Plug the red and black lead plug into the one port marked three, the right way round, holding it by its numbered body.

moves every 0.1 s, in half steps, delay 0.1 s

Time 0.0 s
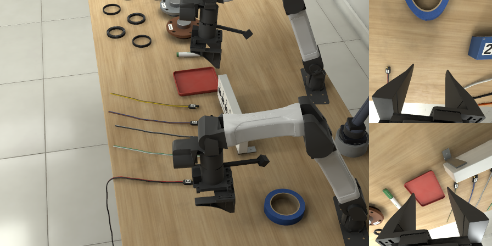C543 R528805649499600499501499400075 L528808501499600501502501400075

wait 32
L496502503500500502460
L475508518498494514500
L447514535495490529500
L422516555491486544500
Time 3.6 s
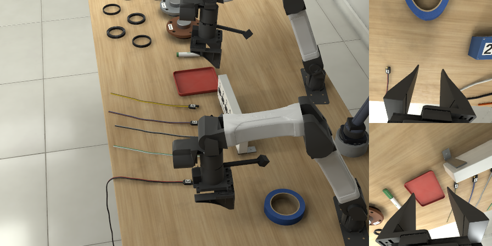C543 R528805649499600499501499400075 L528809502498600501501501400035

L400516569491484556500
L388516583492486564500
L382516594495488568500
L378520607499492567500
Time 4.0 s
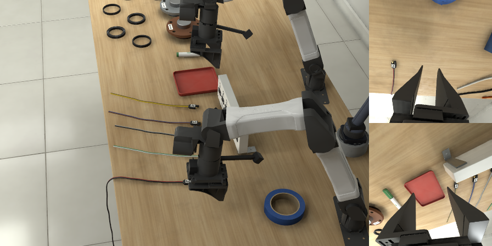C543 R528805649499600499501499400075 L519812513479598497504497400035

L379526613502496564500
L389536613505500554500
L404548605507502541500
L429550585505504528500
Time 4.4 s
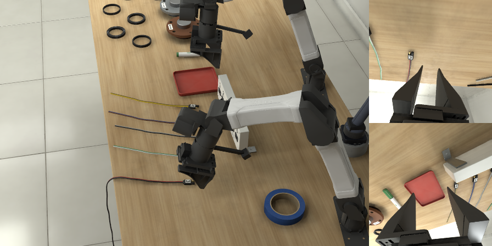C543 R528805649499600499501499400075 L507818529456590498502498400035

L453544560502504514500
L471530535
hold
L489504506
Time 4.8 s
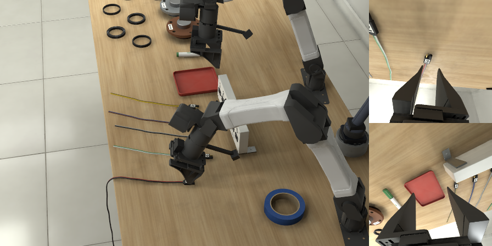C543 R528805649499600499501499400075 L501825539450587500499500400035

hold
hold
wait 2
L491508508502506502500
L488514516503512504500
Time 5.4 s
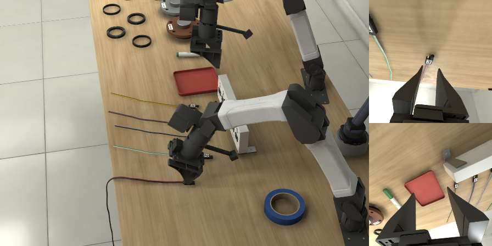C543 R528805649499600499501499400075 L500825540450586501499500400035

L489520518503514504500
L489522518503514504500
L492522511
L495522509500508502500
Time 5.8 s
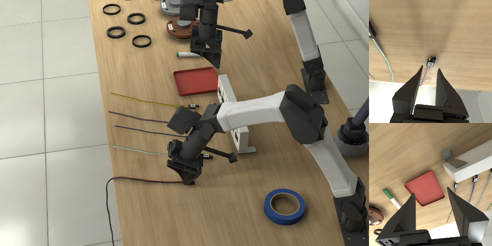C543 R528805649499600499501499400075 L499828541449586504494501400035

L501520504500506500500
L503516504500504498500
L503512504
L501508504
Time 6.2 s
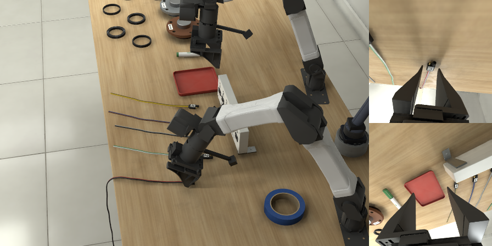C543 R528805649499600499501499400075 L500830541450586504493500400035

hold
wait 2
L498504502500502500465
hold
hold
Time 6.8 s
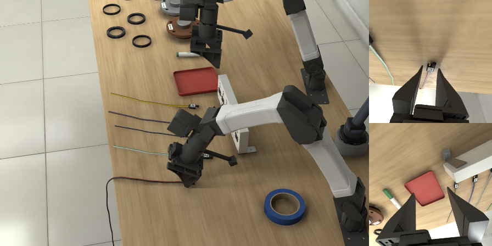C543 R528805649499600499501499400075 L500830541450586504493500400018

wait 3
L510480496498494500500
L521460493496484501500
L541446491496476503500
L562448494497470505500
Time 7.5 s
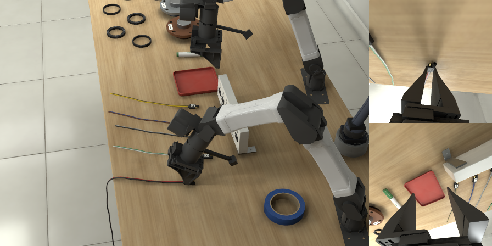C543 R528805649499600499501499400075 L500827541449586503495500400016

L588468496496468503500
L609488500496468501500
L628500499495470497500
L639506497493470495500
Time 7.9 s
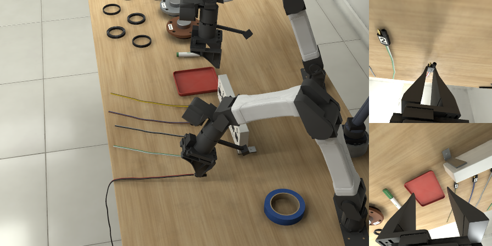C543 R528805649499600499501499400075 L516822543448585495507498400016

L641508495493470495500
L639508494493470495500
L628506501496470501500
L615502512501470506500
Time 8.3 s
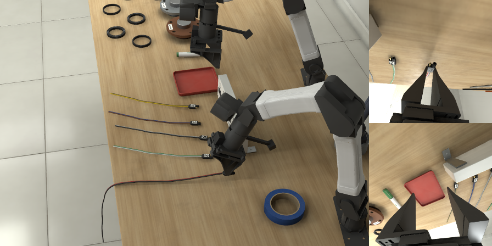C543 R528805649499600499501499400075 L537823544451587488516496401016

L600506528510470509500
L588516540516472512500
L571528537
L555536527511482506500
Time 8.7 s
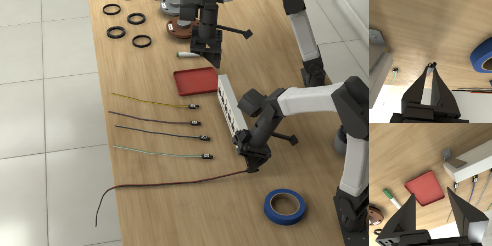C543 R528805649499600499501499400075 L551825548450586487523499403016

L535534517507488505500
L524530508505492503500
L515522504502496502500
L510518498500498500500
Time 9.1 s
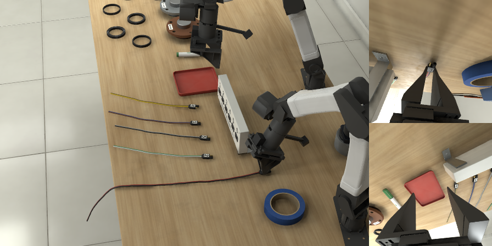C543 R528805649499600499501499400075 L558830550451586487527501404016

hold
L504510499
hold
hold
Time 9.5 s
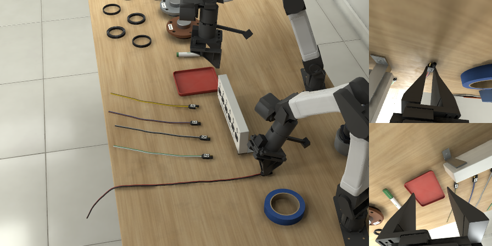C543 R528805649499600499501499400075 L559831550450586487527501404016

L504510499500498498500
hold
hold
hold
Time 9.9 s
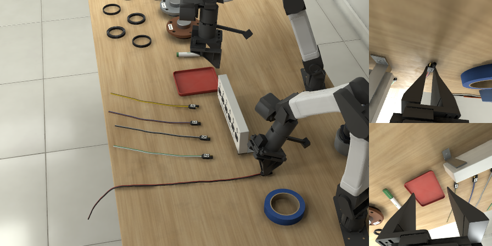C543 R528805649499600499501499400075 L559831550450586487527501404016

R516494489500502502460 L504506501502498500519
R535490478501504504500 L504504499
R563482463501508504500 L513504490497500494500
R583476452 L518502489496502490500
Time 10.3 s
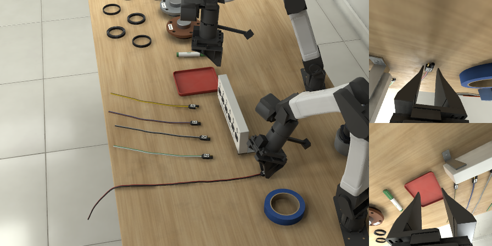C543 R531804648499600499501499400035 L559831549450585485527499404035

R595474446502506502500 L526482484493508485500
R598474443 L527458481493514481500
R586480429503502504500 L518430485499518484500
R571488413501500506500 L506418485506520487500
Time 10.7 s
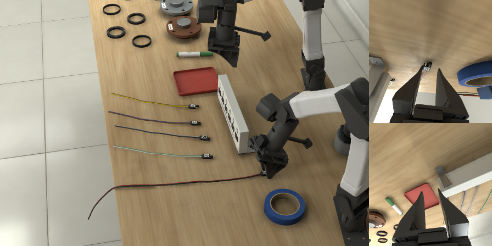C543 R544800639497600499502500400035 L560828548452587486525498403035

R550498395501500506500 L499430454508520487500
R533506381499502506500 L499450417505524483500
R522512373499504506500 L503468384500526478500
R519514371499504506500 L511482370498532474500
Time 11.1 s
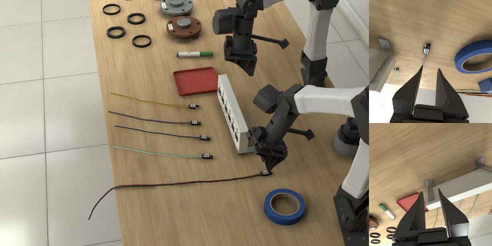C543 R553799623496600499508500400035 L557816541454589493521503402035

R519514371 L511484370497536472500
R520512373501506504500 L511480379500538474500
R520514375502506502500 L505480384504540475500
R520516377502504502500 L500478389506540477500
